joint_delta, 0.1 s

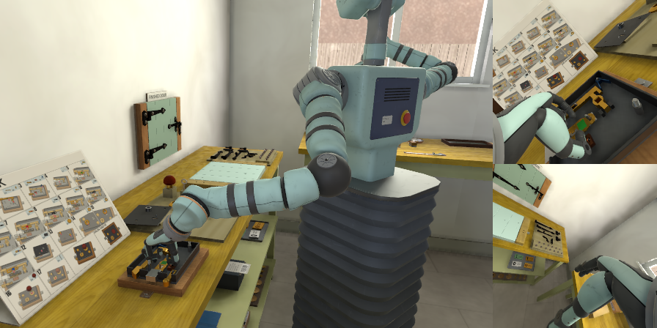R joints -13 98 42 114 122 -94 55, 366 -423 416, 0 0 -100, 100 0 0, 81, tips 13 -10 103, 18 89 104, 3 90 105. L joints -49 36 41 92 85 -47 2, 71 663 21, 8 -8 -99, -76 -65 -1, 16, tips 14 -20 90, 15 -58 92, 5 -38 54. Torso joints 389. Base. Camera -632 953 478, 77 -59 -27, -60 -80 2

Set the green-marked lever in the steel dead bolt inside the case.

R500500500500500500500500 L498498500502499500500507t500506501i500501500m500500504 B500500500
